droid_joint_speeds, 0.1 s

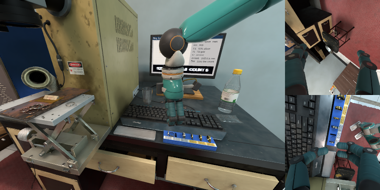R joints 90 79 -100 117 86 -65 -90, 384 -309 831, -5 -6 -100, -84 54 1, 19, tips 0 -18 130, 12 17 131, -12 17 131. L joints -48 18 -7 98 -14 19 -10, 94 321 613, 82 -8 -57, -41 61 -68, 126, tips 0 75 145, 12 -74 147, -12 -74 147. Torso joints 468. Base. Head -34 23. Camera 184 -53 1054, 76 -52 -39, -57 -82 0

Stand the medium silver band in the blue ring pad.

[-0.11, -0.09, -0.02, -0.06, -0.09, 0.11, 0.15, 0.85, 0.000, 0.000, 0.000, 0.000, 0.000, 0.000, 0.000, 0.000, 0.000, 0.00, 0.00, 0.00, 0.00, 0.00, 0.00, 0.00, 0.00, 0.000, 0.000, 0.000, 0.000, 0.000, 0.000, 0.000, 0.000, 0.000, 0.000, 0.000, 0.000, 0.00, 0.00, 0.00]
